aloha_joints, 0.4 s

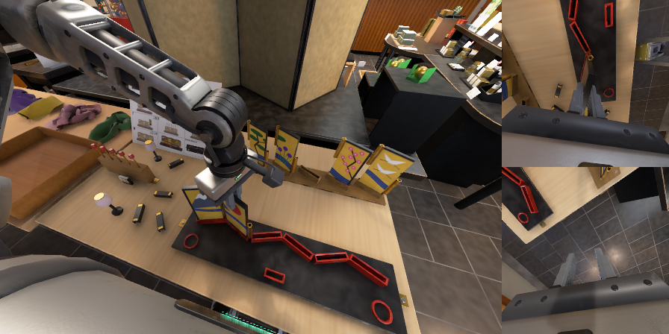R joints 132 78 -123 100 -81 97 -50, 391 -430 262, 0 0 -100, 94 -34 0, 36. L joints 120 34 -121 134 -80 64 -23, 293 113 176, 0 -1 -100, -91 41 -1, 9. Torso joints 395. Base. Head 16 48. Camera 116 22 506, 64 18 -74, 28 -96 0
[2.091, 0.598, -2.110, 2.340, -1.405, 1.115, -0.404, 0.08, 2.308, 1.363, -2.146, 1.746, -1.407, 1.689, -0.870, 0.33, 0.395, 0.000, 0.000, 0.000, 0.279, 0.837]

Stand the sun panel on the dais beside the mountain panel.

[2.088, 0.600, -2.110, 2.336, -1.399, 1.116, -0.412, 0.22, 2.308, 1.363, -2.146, 1.746, -1.407, 1.689, -0.870, 0.33, 0.395, 0.000, 0.000, 0.000, 0.278, 0.837]
